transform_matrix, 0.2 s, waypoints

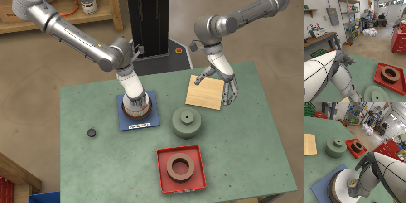R 636 -151 134, -8 -2 -100, 96 28 -8, 39, tips 12 13 134, 16 88 135, 6 47 80, -11 43 71. L 721 111 238, 31 -34 -89, -73 -68 0, 104, tips 8 15 130, 24 -113 135, 7 -118 133, -11 -118 128. Base. Camera 1233 -156 1236, -46 5 -89, 17 98 -4
right matrix: -0.279 0.957 -0.078 0.636 0.960 0.278 -0.024 -0.151 -0.001 -0.082 -0.997 0.134; gripper: 0.039; thumb: 0.012 0.013 0.134; index: 0.016 0.088 0.135; middle: 0.006 0.047 0.080; ring: -0.011 0.043 0.071
left matrix: 0.605 -0.734 0.308 0.721 -0.653 -0.679 -0.335 0.111 0.456 0.001 -0.890 0.238; gripper: 0.104; thumb: 0.008 0.015 0.130; index: 0.024 -0.113 0.135; middle: 0.007 -0.118 0.133; ring: -0.011 -0.118 0.128
base: 0.000 0.000 0.000

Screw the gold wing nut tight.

right matrix: -0.280 0.958 -0.068 0.635 0.960 0.279 -0.019 -0.152 0.001 -0.071 -0.997 0.135; thumb: 0.012 0.012 0.134; index: 0.016 0.088 0.136
left matrix: 0.605 -0.735 0.308 0.720 -0.653 -0.679 -0.336 0.111 0.456 0.002 -0.890 0.238; index: 0.025 -0.118 0.132; middle: 0.007 -0.117 0.133
